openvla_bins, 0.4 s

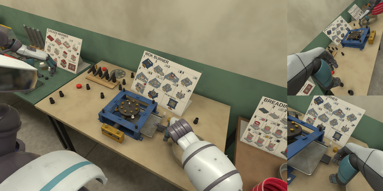R 133 215 862, -22 67 71, 46 -57 68, 44, tips 22 26 153, 34 90 155, 9 91 155. L -544 -121 862, -6 73 68, -88 28 -38, 36, tips 21 -30 153, 33 -86 155, 9 -86 154. Base. Camera 768, 6 -73 -68

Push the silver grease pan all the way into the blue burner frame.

99 122 142 128 128 128 96 128 128 128 128 128 128 128 128 128 128 128 128 128 128 128 78 128 128 128 128 128 128 128 128 128 128 128 128
